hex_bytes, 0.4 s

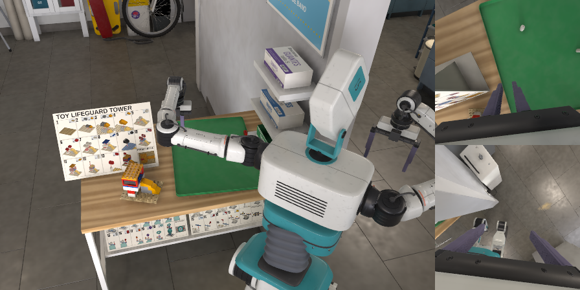R 635 942 1069, 0 100 0, 84 0 -54, 128. L -161 1106 1421, 0 100 -5, 100 0 3, 27. Base. Camera 1246, 1 64 77, 100 -2 0

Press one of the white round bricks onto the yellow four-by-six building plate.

800800800800800800000CA2A6DA2E7ED84772FCA2800800800
